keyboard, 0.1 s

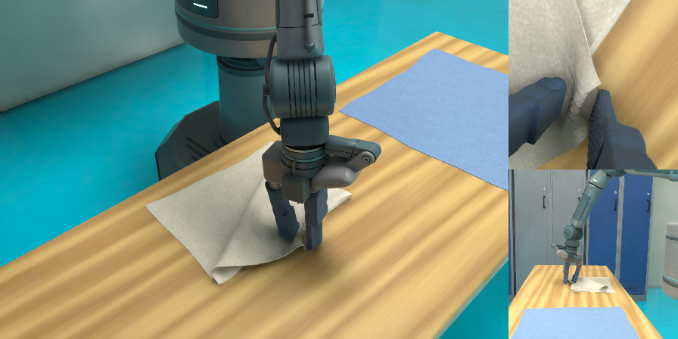R 84 572 555, 10 99 -7, 85 -12 -51, 25. Camera 585, 0 62 78, 100 0 0

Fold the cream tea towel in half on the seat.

> a5 w2 k1 l1 x4
